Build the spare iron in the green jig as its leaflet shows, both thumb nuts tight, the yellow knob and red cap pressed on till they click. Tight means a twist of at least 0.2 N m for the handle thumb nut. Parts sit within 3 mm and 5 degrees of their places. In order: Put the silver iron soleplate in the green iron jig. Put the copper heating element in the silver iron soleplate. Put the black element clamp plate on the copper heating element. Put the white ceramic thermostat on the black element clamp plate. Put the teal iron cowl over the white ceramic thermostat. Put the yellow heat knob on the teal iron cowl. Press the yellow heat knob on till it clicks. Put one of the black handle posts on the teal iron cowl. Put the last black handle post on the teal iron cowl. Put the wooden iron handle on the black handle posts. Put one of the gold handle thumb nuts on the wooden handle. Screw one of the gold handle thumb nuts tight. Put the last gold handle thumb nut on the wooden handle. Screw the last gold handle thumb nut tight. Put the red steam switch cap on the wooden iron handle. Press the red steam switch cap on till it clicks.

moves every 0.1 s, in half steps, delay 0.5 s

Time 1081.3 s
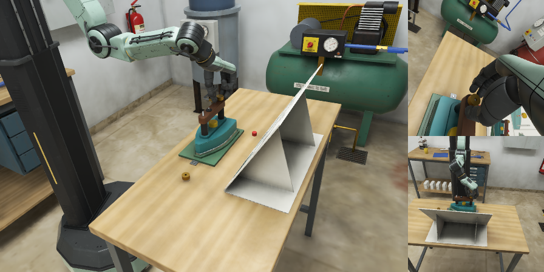C532 R506611494500600499567500574028t520532648i530580650m509580650r487548580e411561510

R499496502500468500500t500503500i500496500m500497500
R500496500500490500500t500499500
Ri500496500m500499500
Rt500508498i500499499m499495498r500500499
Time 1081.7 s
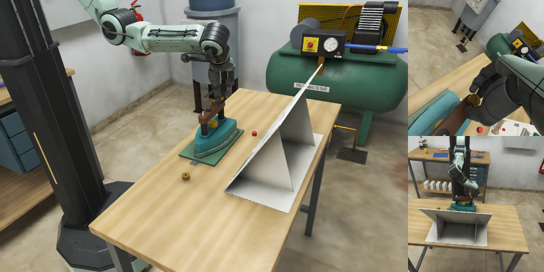C532 R506611494501600500513500599025t520534648i530579650m509577650r487548580e428548502

R500502500500510500500t501519495i499495498m499490496r500500497
R500502500500534500500t502528491i498491497m499486494r500500496
R500500500500556500500t502526491i499491497
R499500502500570500500i499490497m499486494r500500497
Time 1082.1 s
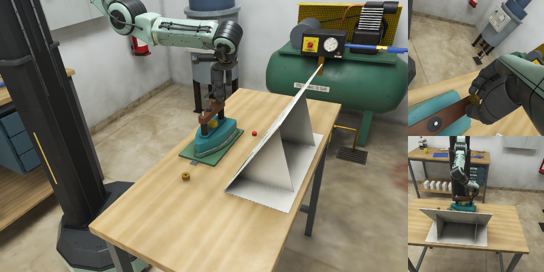C532 R506610494500600500492500600020t520535649i530575650m509575650r487548580e436541500

R500502503500576500500t502525491m499485494r500500497
R500502503500580500500r500500497
R500502500498582499500r500501497
R500502500500580497500t502524492i498492497m499487494r500501497
